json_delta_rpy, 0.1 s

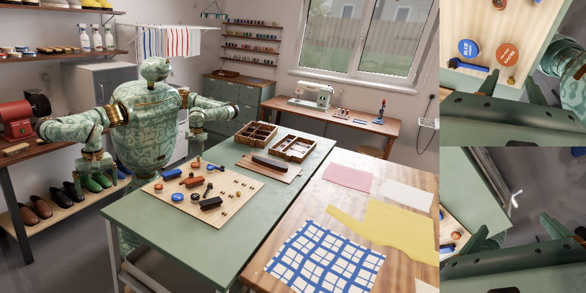R 432 -527 174, 1 0 -100, -21 -98 0, 110. L 360 66 85, 0 1 -100, -98 -19 0, 56. Base. Camera 1270 -939 757, -54 73 -42, 78 62 7

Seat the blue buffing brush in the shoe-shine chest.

{"left": {"position": {"x": 2.5, "y": -28.2, "z": -0.2}, "rotation": {"roll": 0.1, "pitch": 0.0, "yaw": -3.7}}}
